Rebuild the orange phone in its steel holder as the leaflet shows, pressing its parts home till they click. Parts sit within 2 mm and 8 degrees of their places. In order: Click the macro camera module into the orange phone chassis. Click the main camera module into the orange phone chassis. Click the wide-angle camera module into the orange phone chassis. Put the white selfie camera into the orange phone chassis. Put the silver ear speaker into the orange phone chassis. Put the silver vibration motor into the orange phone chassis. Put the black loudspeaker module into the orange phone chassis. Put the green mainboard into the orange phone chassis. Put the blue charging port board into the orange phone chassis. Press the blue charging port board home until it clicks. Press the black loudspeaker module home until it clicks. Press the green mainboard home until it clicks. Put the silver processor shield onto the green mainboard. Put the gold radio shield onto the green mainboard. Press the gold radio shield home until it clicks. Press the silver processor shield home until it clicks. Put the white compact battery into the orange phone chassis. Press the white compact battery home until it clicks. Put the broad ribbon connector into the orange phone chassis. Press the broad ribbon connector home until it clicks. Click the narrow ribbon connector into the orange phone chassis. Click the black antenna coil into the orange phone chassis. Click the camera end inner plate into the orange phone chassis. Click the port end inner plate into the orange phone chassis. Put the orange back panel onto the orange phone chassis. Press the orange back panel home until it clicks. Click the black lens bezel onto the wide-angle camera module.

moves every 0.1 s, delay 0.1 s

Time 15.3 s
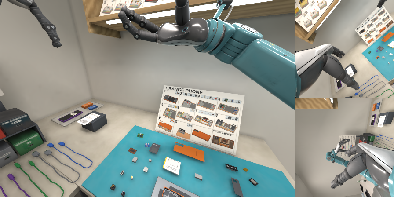C524 R504472310441432456421540545096t515488623i521606624m504606625e582530266 L426491323500600501456501410096t515512623i521394624m504394625e388497263 E525524

R599491525454494545500e536562482
R608505527454497543500e536561473
R605525523454496538500e534559466
R592543514455494533500e530555459
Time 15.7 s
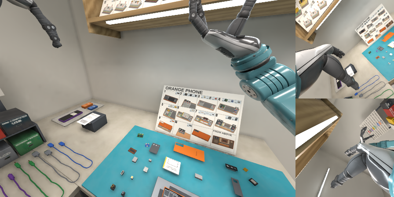C524 R552472323505403522402500521096t515488623i521606624m504606625e601561254 L426491323500600501456501410096t515512623i521394624m504394625e388497263 E525524

R574557505456492528500
R553567495457489523500
R534574487457487518500e519537448
R520577486455487516500e516526450
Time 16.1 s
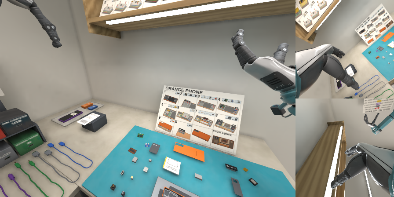C524 R576496325526435571404478516096t515488623i521606624m504606625e609576239 L426491323500600501456501410096t515512623i521394624m504394625e388497263 E525524

R513579489453487516500e514513457
R513579489451490519500e513504463
R512577484451493520500e513499466
R511573476452496520500e512496469
